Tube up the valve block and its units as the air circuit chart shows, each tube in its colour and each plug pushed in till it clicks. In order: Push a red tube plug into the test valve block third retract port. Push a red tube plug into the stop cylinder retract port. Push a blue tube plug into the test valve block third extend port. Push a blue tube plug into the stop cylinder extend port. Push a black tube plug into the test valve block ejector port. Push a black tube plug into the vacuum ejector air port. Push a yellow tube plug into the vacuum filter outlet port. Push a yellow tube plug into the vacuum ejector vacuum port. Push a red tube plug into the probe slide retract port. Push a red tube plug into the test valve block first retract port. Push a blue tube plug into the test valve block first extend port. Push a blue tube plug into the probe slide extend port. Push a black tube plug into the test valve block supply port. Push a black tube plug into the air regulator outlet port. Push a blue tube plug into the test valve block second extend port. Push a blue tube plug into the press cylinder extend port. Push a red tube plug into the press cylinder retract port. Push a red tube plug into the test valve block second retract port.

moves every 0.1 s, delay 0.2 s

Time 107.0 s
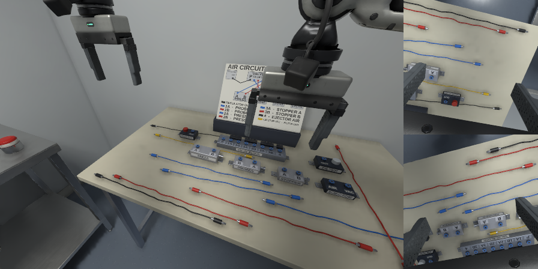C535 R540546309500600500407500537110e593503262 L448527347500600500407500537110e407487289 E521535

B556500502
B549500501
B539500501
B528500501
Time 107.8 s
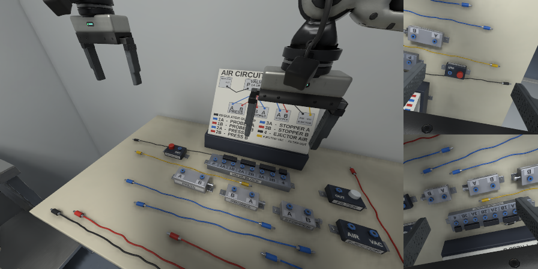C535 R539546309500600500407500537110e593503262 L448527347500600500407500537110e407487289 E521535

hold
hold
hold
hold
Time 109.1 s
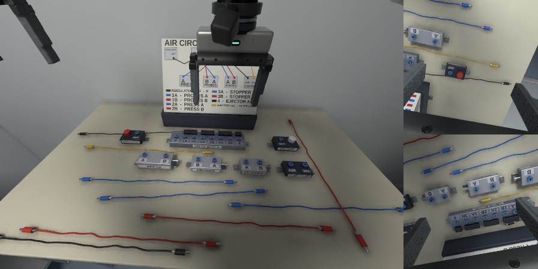C544 R511542319500600500400500505110e577499292 L412524326500600500400500505110e392483258 E502544

hold
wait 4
L498500500501500501500
L496499501503501501500
L495498501504502502500
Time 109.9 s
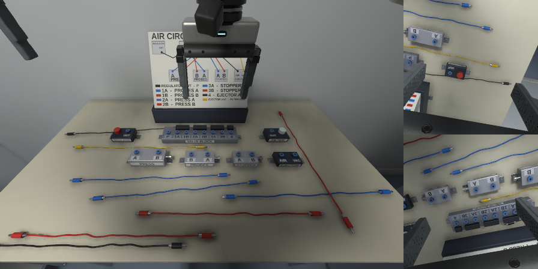C545 R508542319500600500400500502110e575499295 L409523323500600500400500502110e391483254 E500545

L493498501505502502500
L491498502506502503500e497499490
L490497502507503504500e498498488
L489496502509504505500e496500486
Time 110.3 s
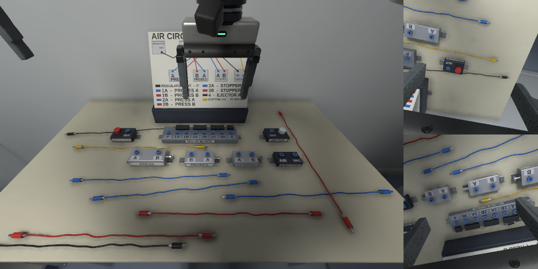C545 R508542319500600500400500502110e575499295 L407523323498600506400497504110e390484252 E500545

L487495503510504505500e494503484
L486494504511505506500e493504484
L486493504512506507500e493504482
L487492504513507508500e493506480
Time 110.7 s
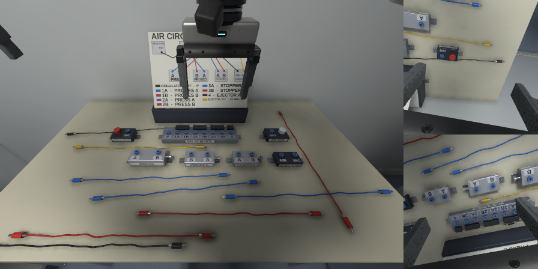C545 R508542319500600500400500502110e575499295 L401521325491597521401489509110e387484244 E500545

L487491505514508508500e492508480
L488490506515509509500e492509480
L491488506516510510500e491511479
L494486506516512511500e491513480
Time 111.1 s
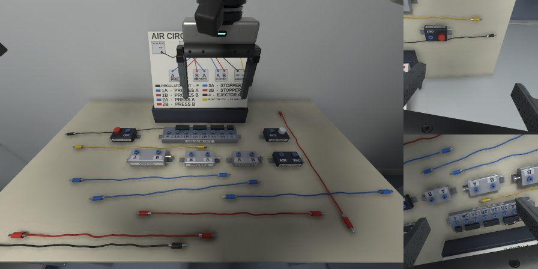C545 R508542319500600500400500502110e575499295 L395517327484589543405474517110e383487235 E500545

L498484506517513512500e491515481
L502483506518514513500e491517481
L507480506519515514500e491519483
L514478505520516515500e491521485
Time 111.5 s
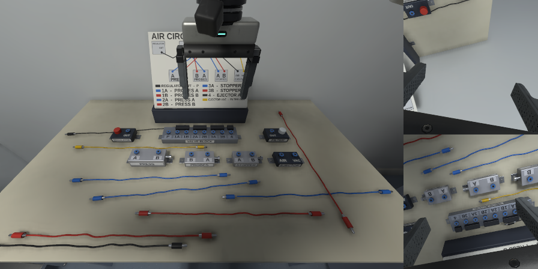C545 R508542319500600500400500502110e575499295 L393512329480574564413456524110e380492229 E500545

L521476503520517516500e492521488
L527473501521519517500e492523490
L530470500523519517500e492524492
L529467499525518517500e492525496
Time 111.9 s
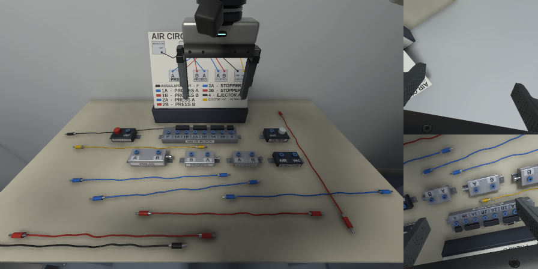C545 R508542319500600500400500502110e575499295 L400500331487542590436427525110e376503221 E500545

L523464501527516515500e492526499
L514462503528515513500e493526503
L509464503527514512500e493525505
L510467501527513513500e494522508
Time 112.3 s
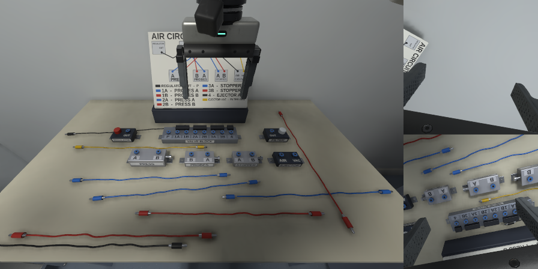C545 R508542319500600500400500502110e575499295 L412485331507503600461408505110e372514221 E500545

L515472497527513515500e496519512
L521477494526514517500e496518514
L528483491525514519500
L534491488525514521500
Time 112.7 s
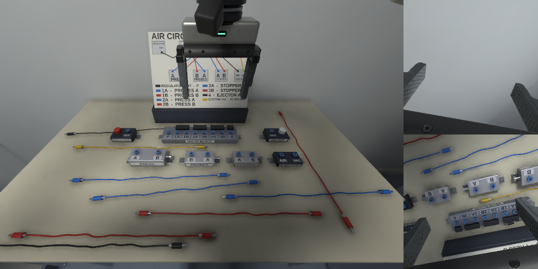C545 R508542319500600500400500502110e575499295 L418471331531467589479406472110e370523226 E500545

L539498484524515522500
L541505482523516523500
L543515481522516524500
L544523479521516526500
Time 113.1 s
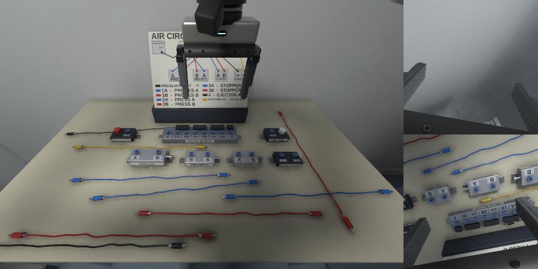C545 R508542319500600500400500502110e575499295 L433468324562452562498419441110e370527234 E500545

L545530476521517528500e502502522
Re500498500 L546539472522518530500e502493519
Re500499499 L547547468523518532500e503488517
L552560460529521539500e505485521
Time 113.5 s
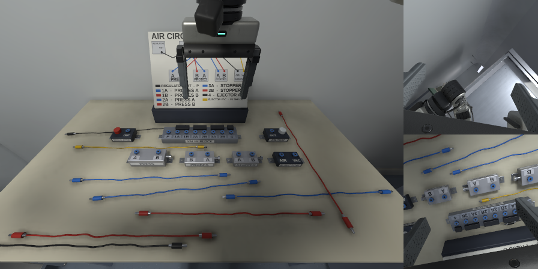C545 R508542319500600500400500502110e575499295 L452480314590467530507444417110e370529242 E500545

L551573456533524545500e506479522
L536573461531523542500e506478518
L516564470526521535500e506481514
L503558477523520531500e506481511
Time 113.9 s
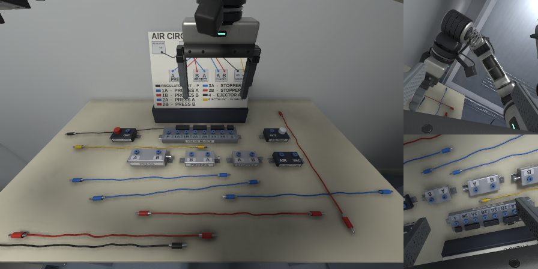C545 R508542319500600500400500502110e575498295 L469500301600506501502479402110e372523248 E500545

L494554483520519530500e506481509
L487549487518517530500e506481507
L480542491516516528500e506482504
L475536494514516526500e506482502
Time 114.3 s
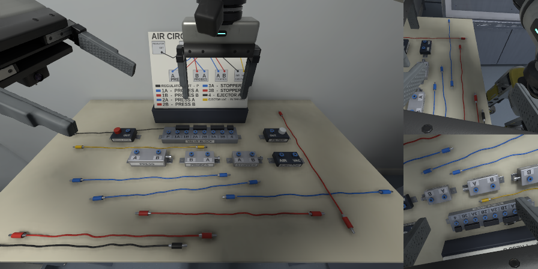C545 R508542319500600500400500502110e575498295 L471529289578560483469512406110e375513254 E500545

L473530497512514524500e506483501
L473523499510512523500e506483501
L473518501509511521500e505485500
L475514502507509518500e505487499
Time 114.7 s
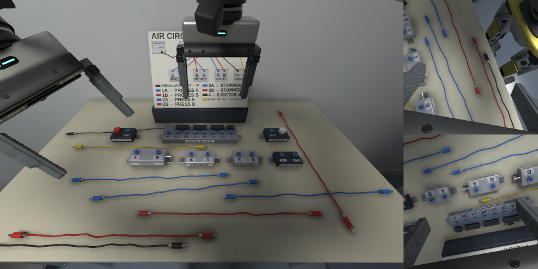C545 R508542319500600500400500502110e575498295 L460544287545588485444515419110e377506254 E500545

L477510502506508516500e504489498
L479507502505507514500e504490498
L483504502504505511500e503492498
L487502502502503509500e503493500
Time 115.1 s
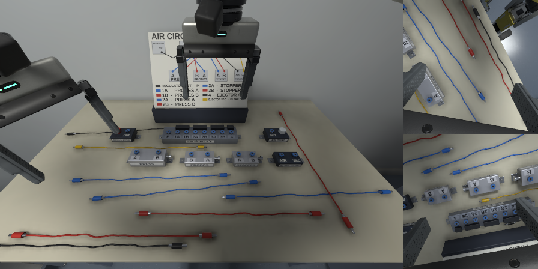C545 R508542319500600500400500502110e575498295 L450550288521597490431507428110e379502253 E500545

L491502501501502506500e502495500
L495501501501501503500
L498500500
hold
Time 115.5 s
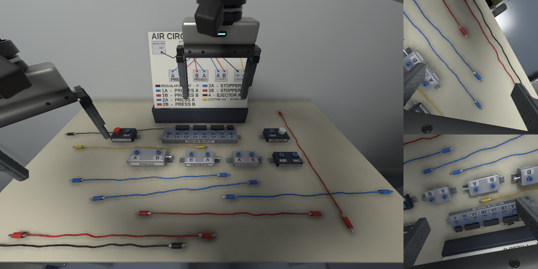C545 R508542319500600500400500502110e575498295 L444551289507599493426500432110e380499253 E500545

hold
R510509496502507500460 L504508503502497502460
R521519491505514500460 L507517507504494504460e505500514
R531528486507520499460 L511524508505491506460e507503522
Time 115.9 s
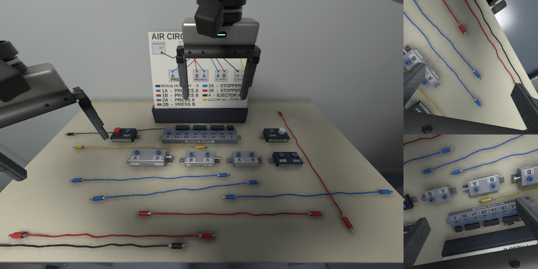C545 R510544318500600501400500506090e577499294 L444553290505600495428500431105e381499254 E500545

R536533484507524498460 L512528509506488507460e512497525
R539535483508527497460 L513530508507487508460
R542536482508528496487 L514531507507487508488
R543536482508528496500 L514530504506487509500
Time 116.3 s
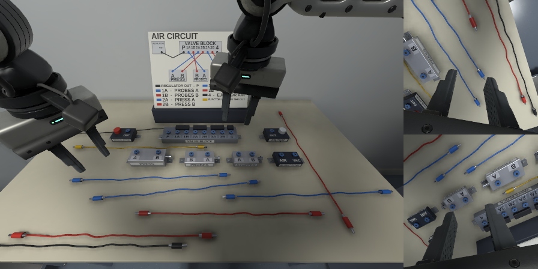C545 R525558312506599512408500540028e592501288 L449565293494600504440500420025e386496264 E500545

R542535482507529495500 L513529502505487509500
R542534482506529494500 L513529499505487509500
R542534483506528493500 L513528496505486509500e549492535
R543533483505528492500 L513528493504486510500e553496534
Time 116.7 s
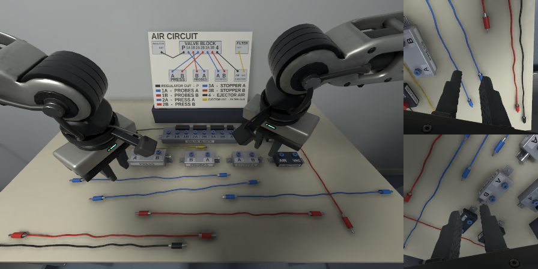C545 R541571304518597517430500572024e600505284 L454576294481598509455499411024e398492276 E500545

R543533482504529491500 L513528491504487510500
R542534481504528491500 L513528489503487510500
R541535479503527491500 L512529489502487509500
R536533477501523492500 L511528489502489508500
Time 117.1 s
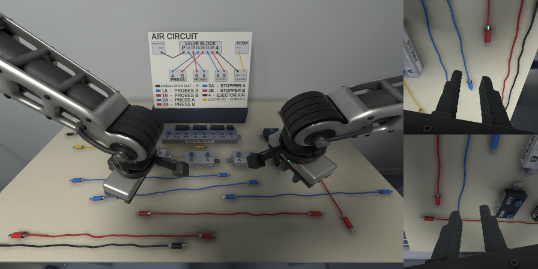C545 R562589295539592511472500596024e608514280 L460591290462592509477500403024e428493294 E500545

R530529478501519494500e509515493 L509525491501491507500
R521522482501513496500e507511494 L506520493501494505500
R513515487500508497500 L504514496501496503500
R507508493 L502507498500498501500
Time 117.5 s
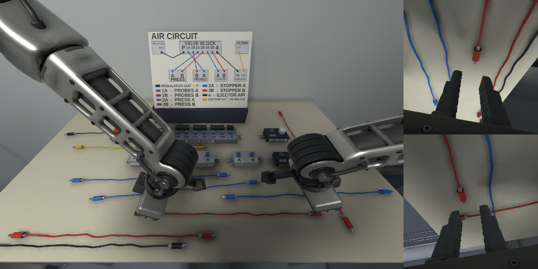C545 R576602286549587500501500600024e613522277 L464602286451587505490500400024e444503301 E500545

hold
hold
hold
R504505500500500495500 L495504500500499505500
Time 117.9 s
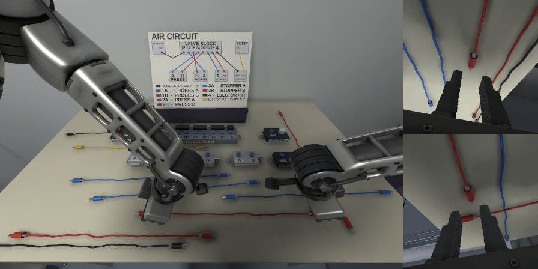C545 R577604284550587498504500600024e614523276 L465604286450586504492500400024e446504302 E500545

R509510500500499490500 L489509500500497510500
R512514500500498486500 L486514500501496513500
R513517499500498485500 L485516500501497515500e518526506
R509519499500498489500 L490518500500498511500e507531507
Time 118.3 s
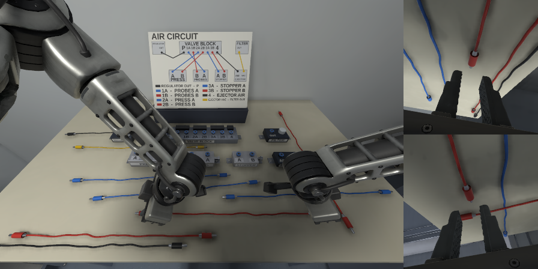C545 R580607284559581498503500600024e611525280 L462606286441581503495500400024e449507303 E500545

R503518500500499494500 L496519500500499506500e501530506
R500515500500500497500 L498516500e497526504
R500511500 L500512500500500501500e499518502
L500506499e499508501
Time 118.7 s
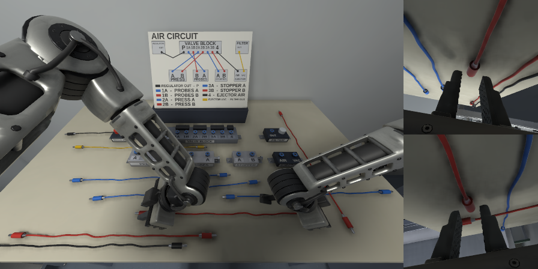C545 R583615283570571499501500600024e602533288 L458615286430571501498500400024e453522306 E500545

R500501500500500500500 L500502500e500503500
Le499502500
R500500500500500500476 L500500500500500500476
hold
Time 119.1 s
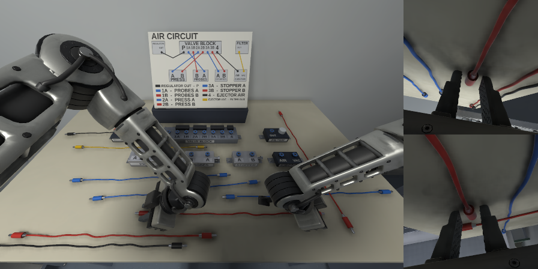C545 R583616283571571499501500600024e602534289 L458617286430571501498500400024e453524306 E500545

hold
hold
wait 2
R495487500500500504500 L506486500500500496500e484493501
R489473501500501510500 L513472502500499490500e471483500
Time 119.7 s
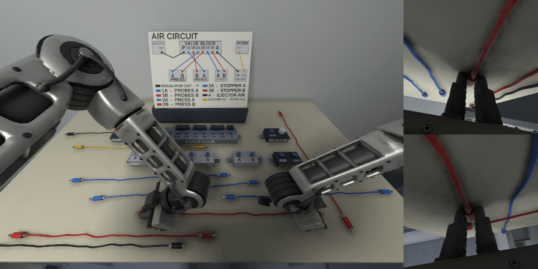C545 R583617283570571499501500600012e602534289 L458617286430571501498500400012e453524306 E500545

R484467505500505517500 L520467508501494483500
R482468509500509522500 L525468516501489478500
R483476513502512524500 L528476523502486476500
R486485517504514525500 L528485528504483475500
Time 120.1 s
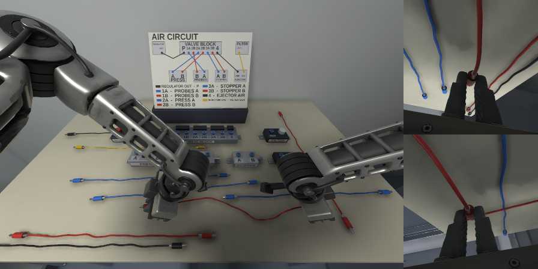C545 R577604286551586495509500600012e612524278 L466604289449586497507500400012e437515305 E500545

R487489519505516525500 L527489531506482475500
R487489519506516525500 L527489532508482476500
R486488520508515524500 L528488533509482476500
R486488521509515523500 L528487534511481476500
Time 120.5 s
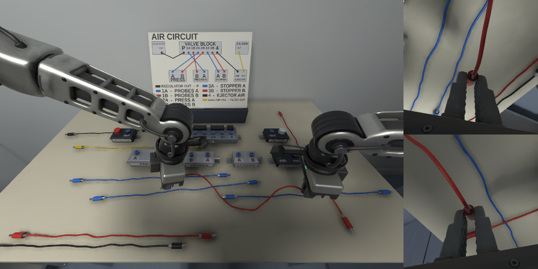C545 R571598294514599495531500595012e623524261 L479598302486599496533501406012e421513301 E500545

R486488524510515523500 L529487538513481478500
R486488526512515523500 L531488542514482479500
R486489529514516522500 L533489546516482480500e501503501
R486490531514515521500 L535490550517482481500
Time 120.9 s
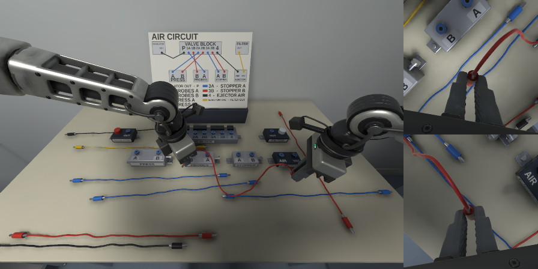C545 R565593303483598509550500587012e627526251 L491593316516598511556501417012e415514299 E500545

R485492533515514519500 L537492554517483483500
R486494534514513516500 L536494555517485485500
R487497532513511513500e498499506 L533497550515487488500
R488500528511509511500 L529499543513489491500
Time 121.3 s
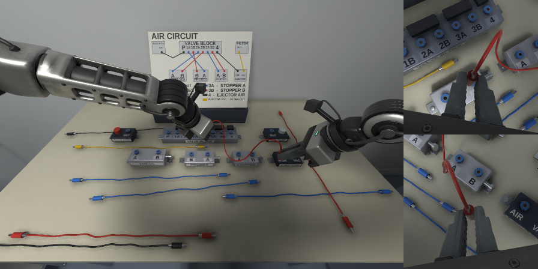C545 R559588317461584536568500573012e628529244 L506588339534585541576500435012e419517301 E500545

R487506524508507508500 L524506536510492494500
R487514521505505504500 L519513530507495496500e524518506
R487516517503502502500 L514516523504497498500e520514504
R490515513 L510516515
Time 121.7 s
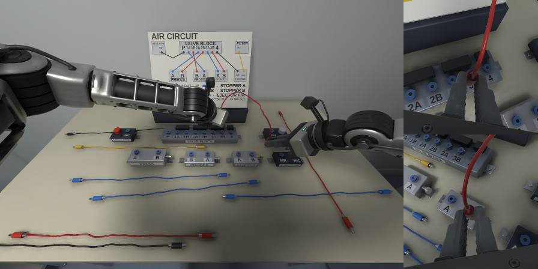C545 R554590329455572553577501564012e627529249 L518589357537572559585500447012e430526305 E500545

R494510506 L505510507501500500500
L502503502
R500500500501500500500
hold
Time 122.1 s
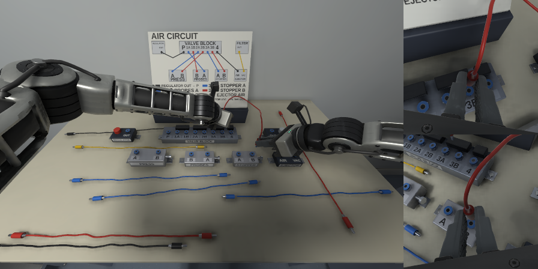C545 R550595334455570555578501563012e625530258 L522594363537570561586500448012e437531306 E500545

hold
hold
hold
hold
